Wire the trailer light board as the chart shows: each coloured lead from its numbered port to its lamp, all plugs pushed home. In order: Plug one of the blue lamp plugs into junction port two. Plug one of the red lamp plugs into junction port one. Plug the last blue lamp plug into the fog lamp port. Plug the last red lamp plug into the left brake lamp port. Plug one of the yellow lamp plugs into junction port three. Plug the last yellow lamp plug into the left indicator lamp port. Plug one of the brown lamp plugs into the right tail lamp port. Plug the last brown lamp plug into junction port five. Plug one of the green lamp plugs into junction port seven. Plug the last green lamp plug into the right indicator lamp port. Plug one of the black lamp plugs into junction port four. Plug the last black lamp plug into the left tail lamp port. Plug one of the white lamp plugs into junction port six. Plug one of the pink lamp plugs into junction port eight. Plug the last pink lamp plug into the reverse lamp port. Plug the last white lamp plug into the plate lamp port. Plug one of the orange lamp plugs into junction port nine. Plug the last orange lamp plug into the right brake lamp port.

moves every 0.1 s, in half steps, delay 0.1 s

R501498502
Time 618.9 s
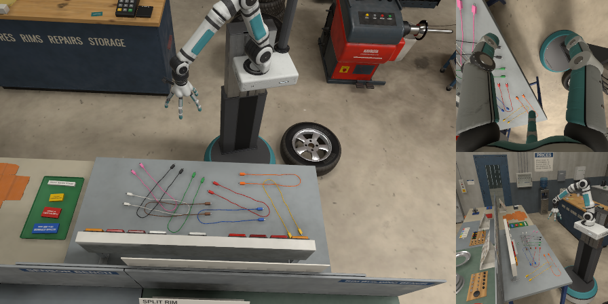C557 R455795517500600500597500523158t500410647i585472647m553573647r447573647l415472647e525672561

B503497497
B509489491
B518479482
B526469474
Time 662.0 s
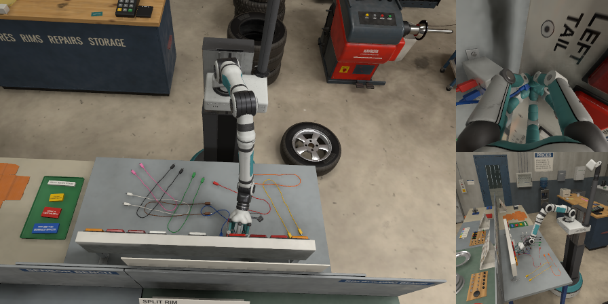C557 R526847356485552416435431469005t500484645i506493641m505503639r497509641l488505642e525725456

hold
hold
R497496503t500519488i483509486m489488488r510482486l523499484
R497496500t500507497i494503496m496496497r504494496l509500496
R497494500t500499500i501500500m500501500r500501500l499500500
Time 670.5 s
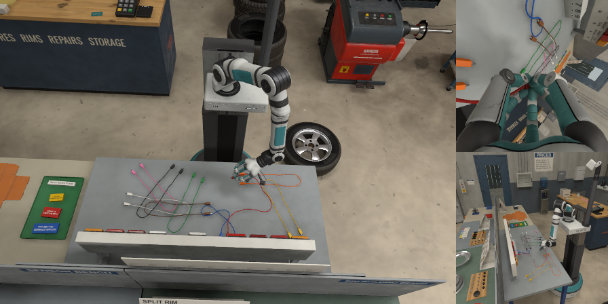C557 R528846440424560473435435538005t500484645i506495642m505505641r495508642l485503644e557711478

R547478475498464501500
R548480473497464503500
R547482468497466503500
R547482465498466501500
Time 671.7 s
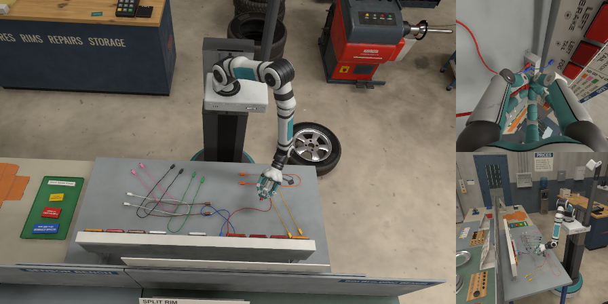C557 R561838405465555424429432484004t500485645i506494642m505504641r495508642l485503644e558709481

R530504412497472500500
R524506408499474498500
R516508405499478498500
R512508403497482500500
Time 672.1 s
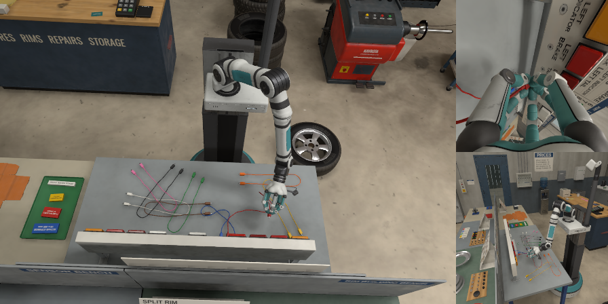C557 R567840384480554418433432471004t500485645i506494642m505504641r495508642l485503643e554715473

R507508410498486501500
R502506422500490500500
R499502438499492498500
R497500453
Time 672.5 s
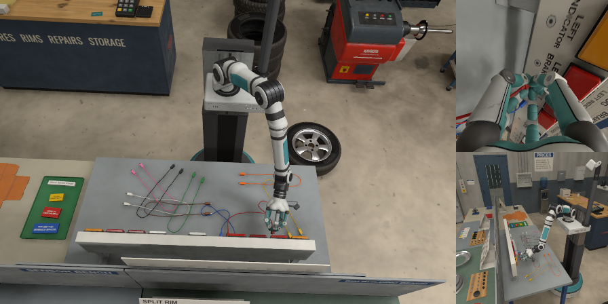C557 R569842366487553416436431466004t500485645i506494642m505504641r495508642l485503643e550722467

R495500475
R498498494t500522485i479511482m487484483r513480481l529498480
Rt500517490i485509489m490489490r510485488l523497487
hold
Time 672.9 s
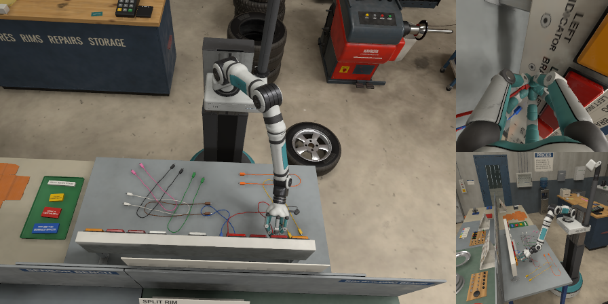C557 R569842363487553416436431466005t500484645i506494642m505504641r495508642l485503644e549724465

R497500503499498498500i485509488l523497486
R500508500493498501500t500518489m490488489l524497485
R504516499487496500500
R506518495490498501500
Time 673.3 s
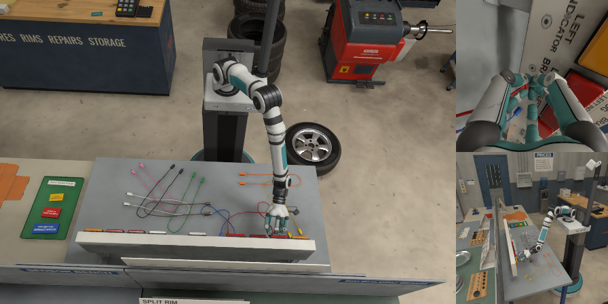C557 R570844362489549413437429468005t500484646i506494642m505504641r495508642l485503644e550727464

R504514492
R502508490i485509488m490489489l523497486
R501504492
R499502493
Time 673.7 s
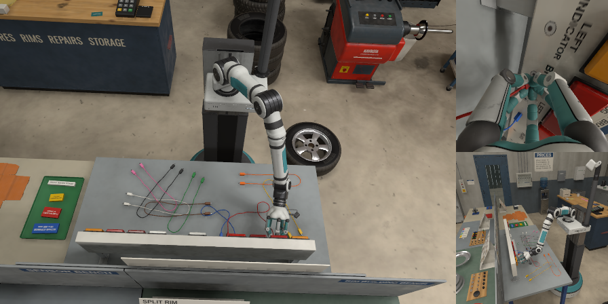C557 R571846360489547413437429470005t500484646i506494642m505505641r495508642l485503644e551731463

R498500494
R498498494
R498496494
R497496497
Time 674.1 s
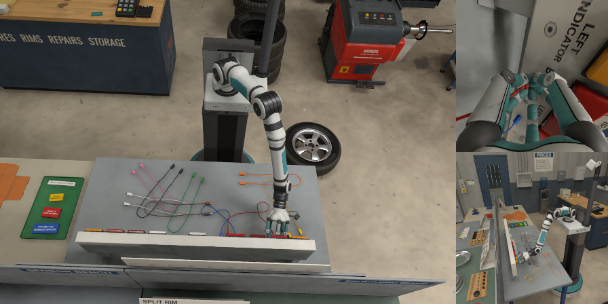C557 R571847358489547413437429470005t500484646i506494642m505504641r495508642l485503644e550732463

Rt500520488i483510486m488487487r511483486l526497484
Rt500522486i480511483m487484484r513481483l529498481
Rt500524483i477511480m485482481r515479479l532498477
Ri477512479r515478479
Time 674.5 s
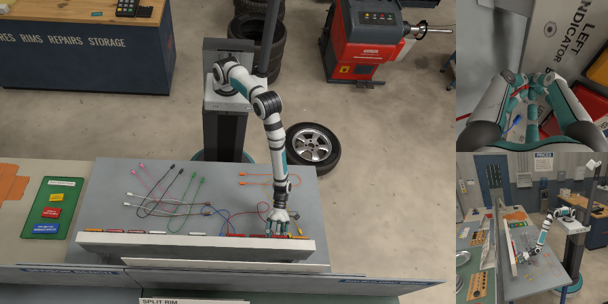C557 R571847358489547413437429469004t500484646i506494642m505504641r495508642l485503644e550732463

R497498497t500525482i476512478m485481480r515478478l533498476
R498498494
R498498491t500525483r515477478l533500475
R498498488
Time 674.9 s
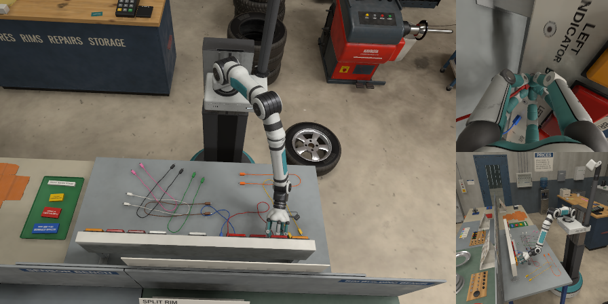C557 R571847358489547413437429470004t500484646i506494642m505503641r496508642l486503644e550733463

R497498484m485482480
R497498481
R497498479
R497500479
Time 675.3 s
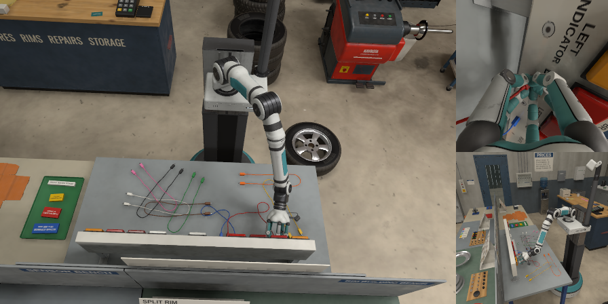C557 R571847356489548413437429469003t500485645i505492642m504502640r497509642l487505643e550734462

hold
R496498485
R496498493l531498477
R496496501
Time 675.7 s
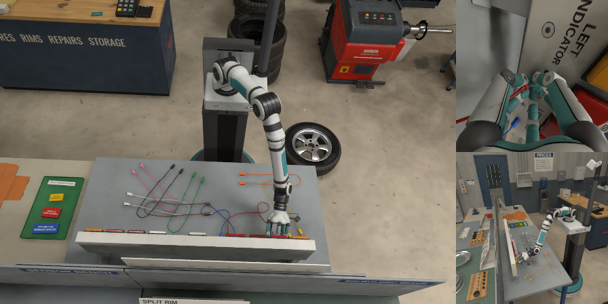C557 R571847356489548413437429469003t500485645i505492642m504502640r497509642l487505643e550734462

R497496505
R496496508
R497496508
R495496507t500522485i479513481m487486484r512478481l527497480
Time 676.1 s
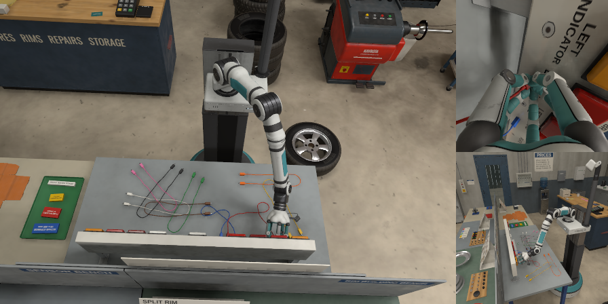C557 R571847356489547413437429470004t500485645i505492642m504502640r498509642l488505643e550733462

Rt500524483i477514478m485484481r513476478l530498477
hold
hold
R496496508
hold
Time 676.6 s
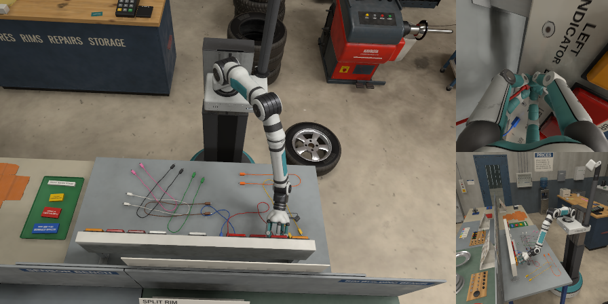C557 R571847356489547412437429470004t500485645i505492642m505502640r498509642l488505643e550733462

hold
R497496505t500513492i487508490m492491491r507487490l516500490
R496494501t500499500i499500500m500499500r500499500l501500500
R496492501i501500500m500501500r500501500l499500500
R497492503m500501500r499500500
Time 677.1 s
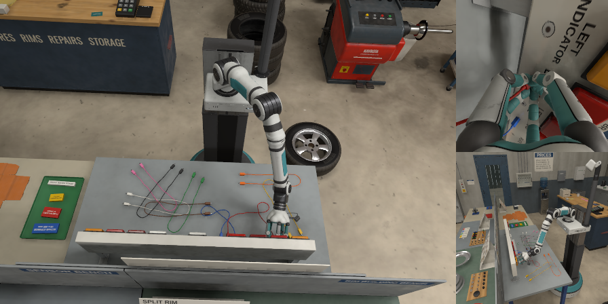C557 R571847356489547412437429470007t500482646i506491643m506503641r497511643l486505644e550733462

R498492504t500501499i501501499r500500499l500500499
R499488508t500503499i499501499m499499499r501498499l502500499
R497486515t500500498i502500499m501502499r499500499l499499499
R497488524t500495499i510500502m505509502r494505501l494495501
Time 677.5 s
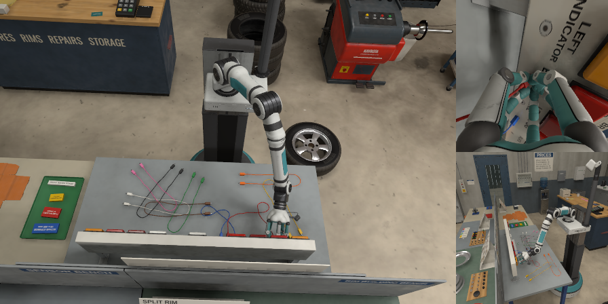C557 R571845357489547412437429470010t500481647i507491642m506504641r496512643l485505644e550730463

R497488531500498500500t500490499i515498503m508515504r490509502l489493502
R501486538500496500500t500488501i519499504m510518505r488511503l487489503
R504488554503492500500t500491501i515499503m509514504r490510502l489490502
R509488569504490499500i510500501m506509502
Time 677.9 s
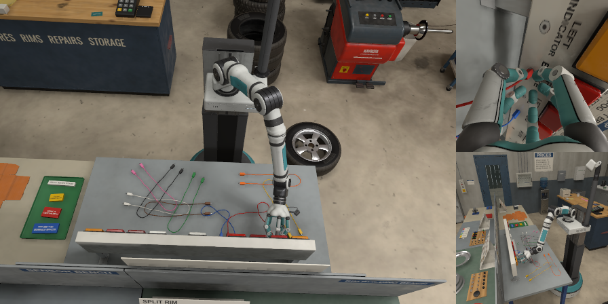C557 R571843365491547412438429468037t500470646i523490645m515519645r486521646l474496646e551724466

R519496578507484499500m503505501r496504501
R531506576510476499500i503500500l499498500
R539520556511472501500
R546532532511470501500m500501500
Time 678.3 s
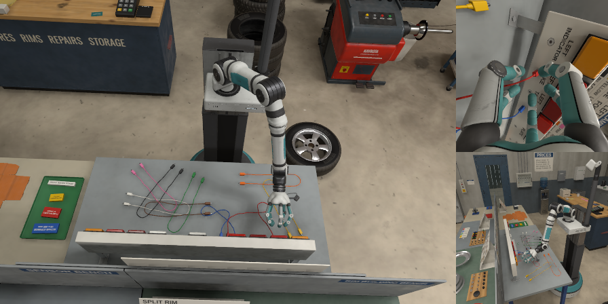C557 R577843381504553415443431455049t500467647i531490646m519526646r481526647l469490647e552718470

R547544512513468502500
R543550501513468502500
R532554491511472501500
R517554486510476502500
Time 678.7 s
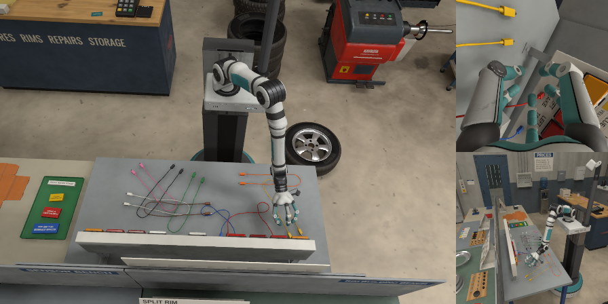C557 R588854383521560423457435437050t500467647i531490646m519526646r481527647l469490647e552725467

R504546480507480502500
R497536481506486500500
R497520490
hold
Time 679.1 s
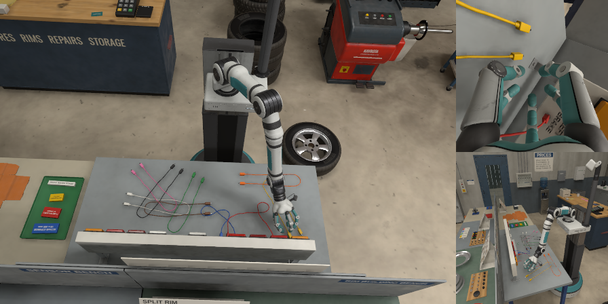C557 R590864379530564430466438429050t500467647i531490646m519527646r481527647l469490647e550732463

hold
hold
hold
hold
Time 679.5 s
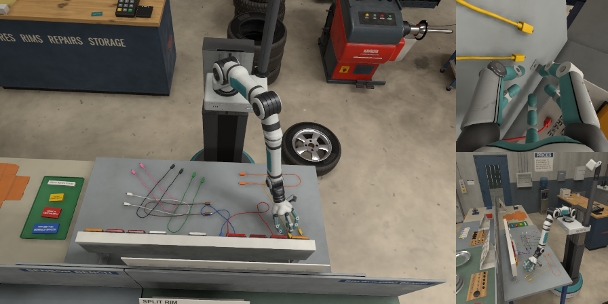C557 R590864379530564430466438429050t500467647i531490646m519527646r481527647l469490647e549732463

R515508493
R532522486500502500500
R535536486500504500500
R525544489t500502500i499500500m499499500r501498500l501501500
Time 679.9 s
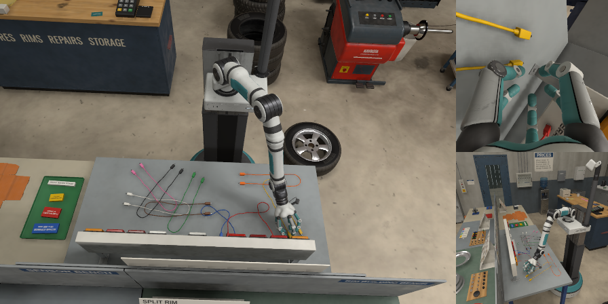C557 R596869376529565429465438429050t500467647i531490646m519527646r481527647l469490647e553739462

R512536495t500502499i498501499m498498499r502497499l503501499
R501524502t500508497i489504496m493490496r507490495l511504496
R498514504t500502500i498501500m499498500r502498500l502501500
R498510504t500504501i498501501m499498501r502497501l503501501
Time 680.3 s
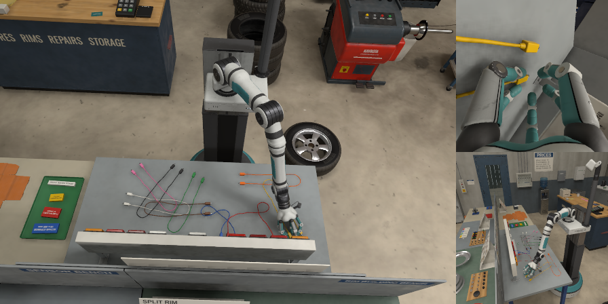C557 R597876376529565429465438430036t500472645i525492644m515521644r485520644l476492644e554746462

R498504504t500505501i497501502m498498502r502497502l503501502
R497502505t500509501i493502501m495493501r505493501l507502501
R495502504t500510500i490503500m494491500r506491500l510502500
R497500503t500501500i490503500m496494500r503496500l500499500
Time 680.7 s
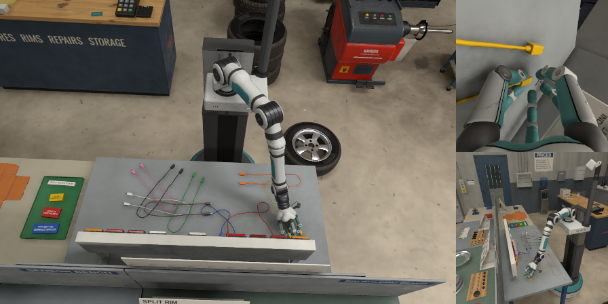C557 R597877376529565429465438429025t500479647i521493647m512517647r488516647l479495647e554747462

Rt500496500i495501500m497496500r503496500
Rt500499499i497501499m498498499r501498499l502498498
R498492504t500514494i487504491m491488491r510487491l519504491
R497484503500502500500t500524488i476508482m484478481r516478481l530508482
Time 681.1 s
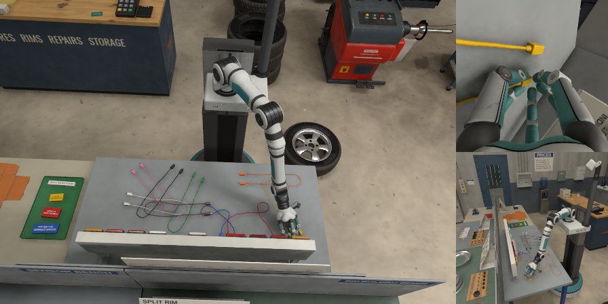C557 R597877376529565429465438429014t500480646i512496644m508511645r493510645l480497646e554746462

R500468497t500521489i480507485m487482484r514482484l527505484
R502454496l525500485
R500452497i486507489m489487488l524498486
R500458497i487507490m490487489r511485487l524497487
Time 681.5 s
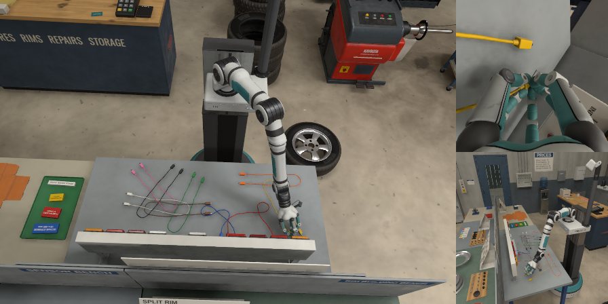C557 R597869375528564429465438430006t500484645i507495641m506506642r495507643l484502644e554739463

R499476498
R498490501
hold
hold
R498494525l524496486
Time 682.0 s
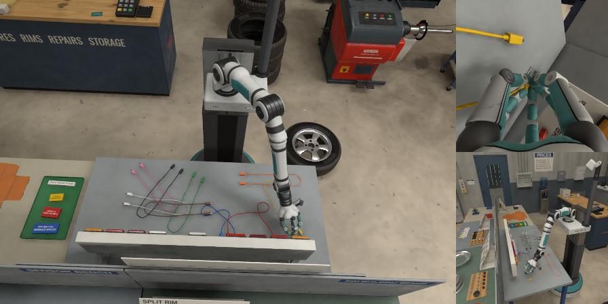C557 R597866375528565429465438430006t500484645i507495641m506506642r495507643l484502644e553737463

R497490549
R496484572499502498500
R490480587499506498500
R482478596498508501500t500518489i485508488m488486487r511484485l526495484
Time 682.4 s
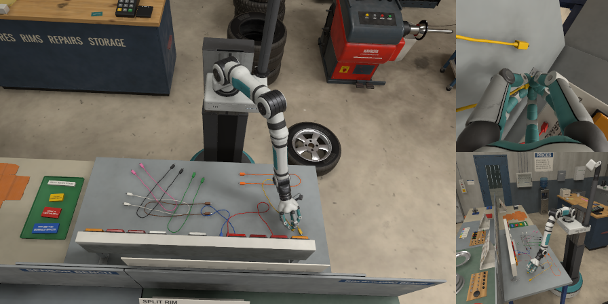C557 R597864387528564428463438430006t500484645i507495641m506506642r495507643l485502644e557729468

R471476598498510501500t500521487i482509485m487484484r513481482l529496481
R458476596499510498500t500523485i479510482m485481481r515479479l532497478
R445478589499512498500t500524483i478510481m484481479r516478477l533497476
R430482578497514500500l533496476
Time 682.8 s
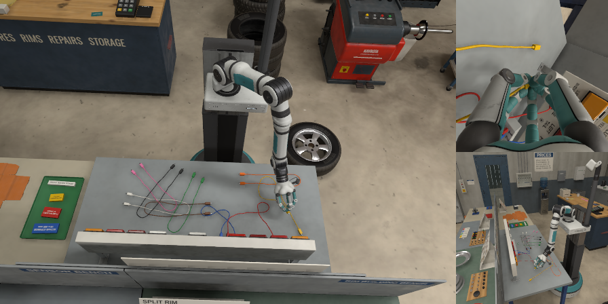C557 R589859408523564426458438434005t500484645i506494641m505505641r495507643l485502644e560719475

R419486569497516500500m485482480
R409490556497516500500
R403490546497516500500
R398492534497516500500
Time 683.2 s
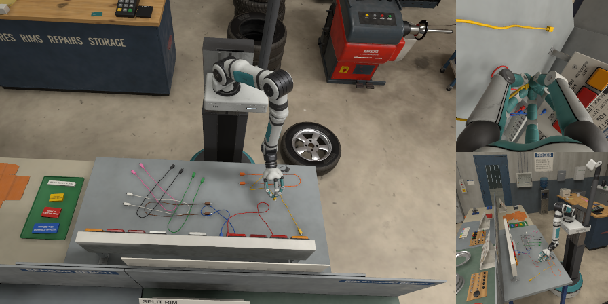C557 R571856422514562423451437440004t500484645i506494641m505504641r495507643l485502644e557715475

R396494526497514500500i479511481l533494477
R395496516496514501500
R393496507496514501500t500519488i484510487m489487487r512483484l527492484
R392496497497514500500t500518488i486510488m489488488r511484485l525492484
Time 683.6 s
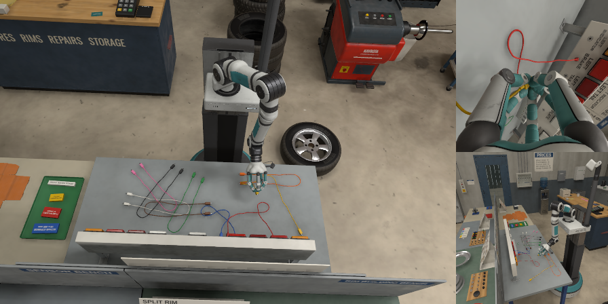C557 R548855426506560420445435447004t500484645i506494641m505504641r495507643l485502644e546716468

R395498487497514500500t500517490i487508490m490489490r510485487l524491486
R397500477497514500500m490489489
R399502468497514500500t500517489
R406506454496514501500
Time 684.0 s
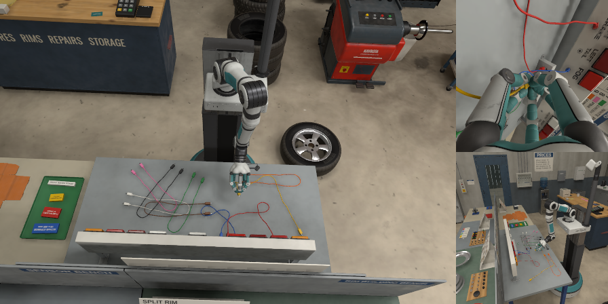C557 R525855422498559419439435454005t500483646i506494641m505505641r495507643l485502644e526718460

R412510443496512501500
R425516433498510501500
R435520421498510501500t500521487i484509487m488486486r512483484l528492483
R452524412497510500500t500523484i481510484m486484483r514481481l531492480
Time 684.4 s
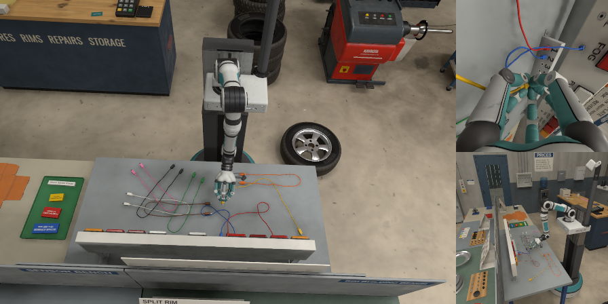C557 R506858408490557419436433461005t500483645i506494641m505504641r495507642l485502644e511722456

R465524409t500525482i479511481m485482480r516478478l533493477
R476520413500504500500
R485516421500504500500i479512481
R492510436t500524484
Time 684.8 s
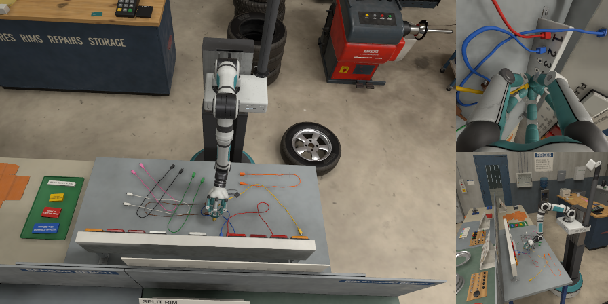C557 R499864388486556418435433465004t500484645i506493641m505504641r495506643l485502644e508729453

R495504451500502500500
R499500474
Rt500522485i481512484m487485484r514481481l531491480
Rt500517489i487510489m490490490r510486487l524489486
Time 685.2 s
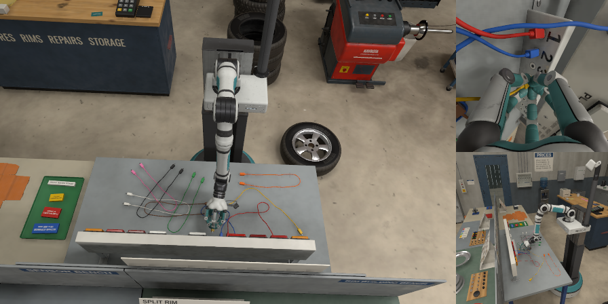C557 R499865379485556419434433466004t500484645i506493641m505504641r495506643l485502644e508731453

Rt500518489i487509490
R498500501t500519488
R502508499496500501500
R504516499493500501500
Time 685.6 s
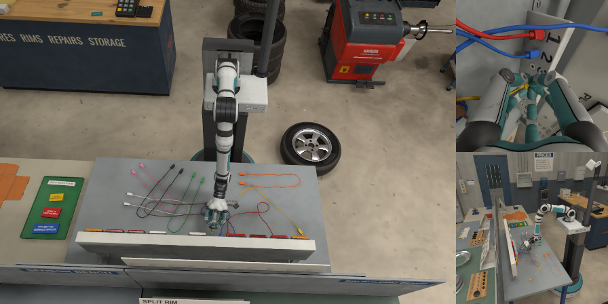C557 R499866379485556418434433466005t500483645i506493641m505504641r495506643l484501644e508732452

R506516495494500500500
R505514490
R504508489
R501504492
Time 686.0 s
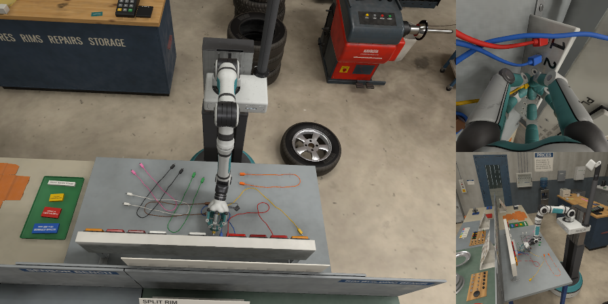C557 R500869377485553417434432468005t500483645i506493641m505504641r495506643l484501644e509737451

R501502492
R499502493
R499500493t500518490m490489489r511486487l524500485
R499498493
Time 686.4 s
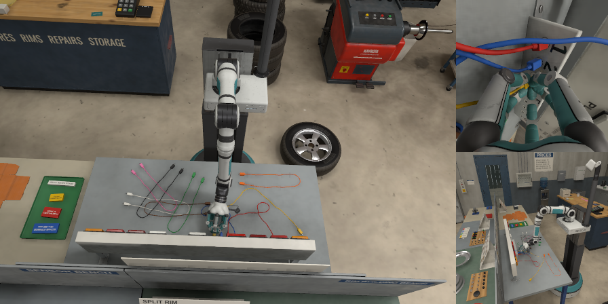C557 R501870375485553417434432468005t500483645i506493641m505504641r495506643l484501644e509738451

R498496491
R497498487t500520487i483510487m488486486r513482484l527500482
R499498483t500523485i481511484m486484483r514480481l530501479
R497498481t500525483i478512480m484481480r516478477l533501475
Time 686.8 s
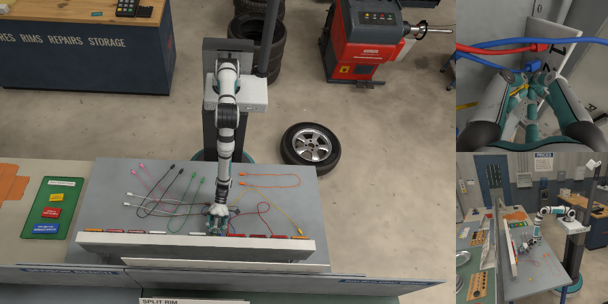C557 R501870373485554417434432468005t500483646i506493641m505504641r495507643l485502644e509738451

R497498479
R496498477
R497498479
R498498486
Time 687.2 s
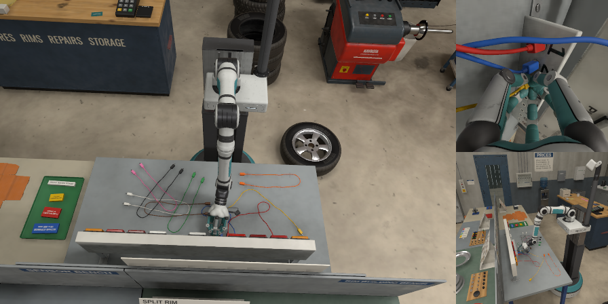C557 R501870372485554417434432467004t500483646i506493641m505503641r496507642l486503644e509739451

R498498494
R498498501
R498496507
R498496510
